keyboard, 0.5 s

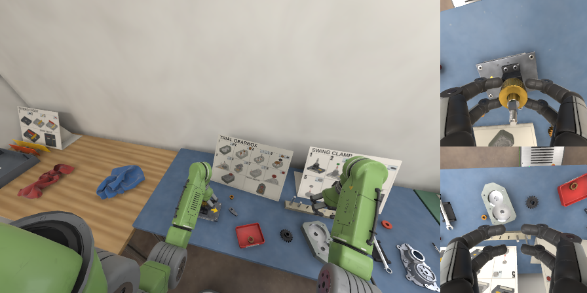R 407 605 281, 0 100 0, -97 0 24, 22, tips 18 -19 131, 18 19 130, -18 19 130, -18 -19 131. L -81 757 401, 0 100 0, -89 0 46, 33, tips 18 24 130, 18 -25 131, -18 -24 131, -18 24 131. Base. Camera 835, 0 67 74, 100 0 0

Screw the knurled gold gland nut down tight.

L> q64
